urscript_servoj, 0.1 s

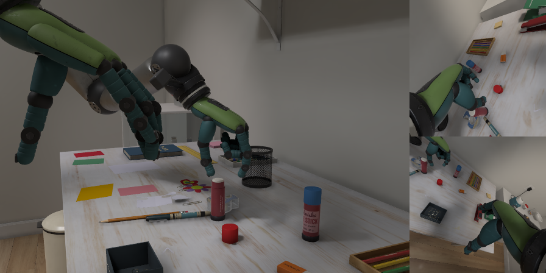R joints 27 39 -14 113 48 -86 4, 533 -253 229, 1 0 -100, 91 42 1, 96, tips 15 -12 123, 21 106 124, 4 106 125, -13 107 122, -28 104 102. L joints 40 16 -45 88 15 -76 40, 627 68 125, 3 -1 -100, -100 8 -3, 26, tips 15 -18 124, 15 -76 125, 6 -44 75, -10 -40 66, -21 -39 60. Camera 716 -584 306, -19 97 -18, 98 19 0
servoj([0.4642, 0.6766, -0.2450, 1.9770, 0.8377, -1.4982, 0.0768]) # right
rq_move(0) # right
set_thumb([0.015, -0.012, 0.123]) # right
set_index([0.021, 0.106, 0.124]) # right
set_middle([0.004, 0.106, 0.125]) # right
set_ring([-0.013, 0.107, 0.122]) # right
set_little([-0.028, 0.104, 0.102]) # right
servoj([0.7036, 0.2808, -0.7918, 1.5361, 0.2625, -1.3244, 0.6894]) # left
rq_move(185) # left
set_thumb([0.015, -0.018, 0.124]) # left
set_index([0.015, -0.076, 0.125]) # left
set_middle([0.006, -0.044, 0.075]) # left
set_ring([-0.010, -0.040, 0.066]) # left
set_little([-0.021, -0.039, 0.060]) # left

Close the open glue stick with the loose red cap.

servoj([0.6800, 0.2370, -0.8205, 1.4316, 0.2284, -1.2039, 0.6783]) # left
set_ring([-0.010, -0.041, 0.066]) # left
set_little([-0.021, -0.039, 0.059]) # left
